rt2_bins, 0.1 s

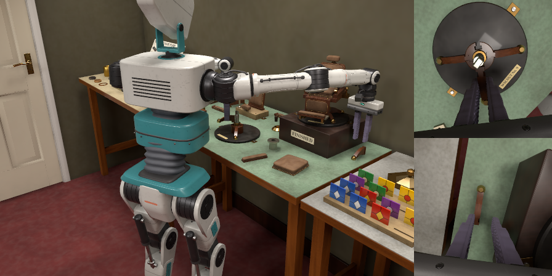R 472 -642 80, -1 1 -100, 35 94 1, 32. L 445 -37 85, 0 0 -100, -93 -36 0, 13. Base. Camera -1134 -848 753, 79 46 -40, 49 -87 -4

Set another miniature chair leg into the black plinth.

0 128 127 125 128 128 128 191 128 128 128 128 128 128 254 128 128 128
